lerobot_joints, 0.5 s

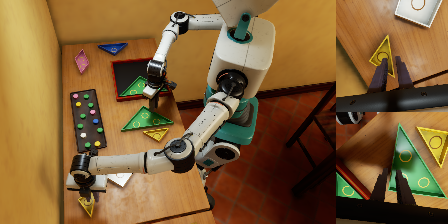R joints 84 -13 -96 79 -95 84 105, 355 145 51, 0 0 -100, 23 97 0, 20. L joints 93 75 -109 59 -81 77 89, 419 644 53, 0 0 -100, -96 -28 0, 20. Torso joints 370. Base. Camera 112 950 1096, 13 -61 -79, -95 -31 8
{"right_j1.pos": 84.0, "right_j2.pos": -12.7, "right_j3.pos": -96.0, "right_j4.pos": 78.7, "right_j5.pos": -94.6, "right_j6.pos": 84.4, "right_j7.pos": 105.3, "right_grip.pos": 15, "left_j1.pos": 93.4, "left_j2.pos": 75.5, "left_j3.pos": -108.6, "left_j4.pos": 59.2, "left_j5.pos": -81.5, "left_j6.pos": 77.5, "left_j7.pos": 88.7, "left_grip.pos": 16, "t1.pos": 370.4, "forward.pos": 0.0, "left.pos": 0.0, "turn_left.pos": 0.0}

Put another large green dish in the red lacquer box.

{"right_j1.pos": 82.4, "right_j2.pos": -12.8, "right_j3.pos": -97.6, "right_j4.pos": 77.9, "right_j5.pos": -95.9, "right_j6.pos": 82.7, "right_j7.pos": 104.9, "right_grip.pos": 15, "left_j1.pos": 93.4, "left_j2.pos": 75.5, "left_j3.pos": -108.6, "left_j4.pos": 59.2, "left_j5.pos": -81.5, "left_j6.pos": 77.5, "left_j7.pos": 88.6, "left_grip.pos": 16, "t1.pos": 370.4, "forward.pos": -0.2, "left.pos": 0.0, "turn_left.pos": 0.0}
